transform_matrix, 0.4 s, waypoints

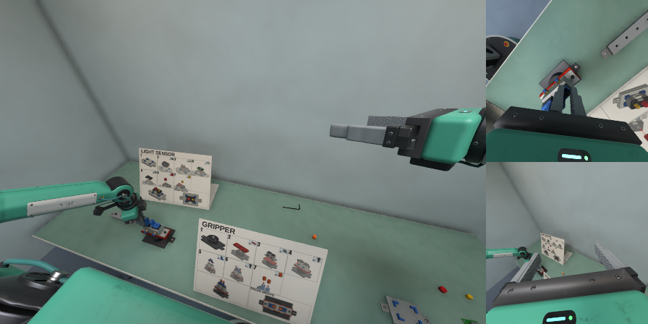R 436 -102 1507, 64 70 -32, 71 -69 -11, 110. L 387 548 990, 0 1 -100, 81 59 0, 14. Base. Head 15 40. Camera 137 24 1637, 74 20 -64, 26 -96 0
right matrix: 0.295 0.713 0.635 0.436 0.158 -0.692 0.704 -0.102 0.942 -0.108 -0.317 1.507; gripper: 0.110
left matrix: -0.586 0.810 0.002 0.387 0.810 0.586 0.006 0.548 0.004 0.005 -1.000 0.990; gripper: 0.014
base: 0.000 0.000 0.000
head: 0.267 0.690

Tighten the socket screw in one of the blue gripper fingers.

right matrix: 0.294 0.713 0.636 0.436 0.157 -0.692 0.704 -0.102 0.943 -0.108 -0.316 1.507
left matrix: 0.201 0.980 0.003 0.393 0.980 -0.201 0.002 0.550 0.002 0.003 -1.000 0.990; gripper: 0.000
